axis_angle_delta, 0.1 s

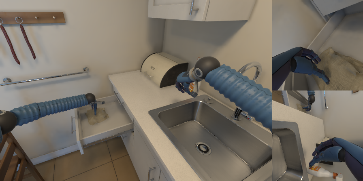R 909 -205 1087, 47 -24 -85, 45 89 0, 18, tips 15 25 144, 23 58 142, 6 58 142, -11 58 138. L 980 509 683, 2 5 -100, -82 -57 -4, 60, tips 15 -4 144, 23 -79 142, 6 -79 142, -10 -78 137. Camera 241 -167 1457, 80 31 -51, 36 -93 0

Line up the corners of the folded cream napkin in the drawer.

right position: 0.0 0.0 0.0; gripper: 1.8; thumb: -0.1 -0.1 0.0; index: 0.0 0.0 0.0; middle: 0.0 0.0 0.0; ring: 0.0 0.0 0.0
left position: -2.7 1.1 0.4; rotation: 0.57 0.46 -0.68 5.9; gripper: 5.6; thumb: 0.0 -0.1 0.0; index: 0.0 0.2 0.0; middle: 0.0 0.2 0.0; ring: 0.0 0.0 0.0
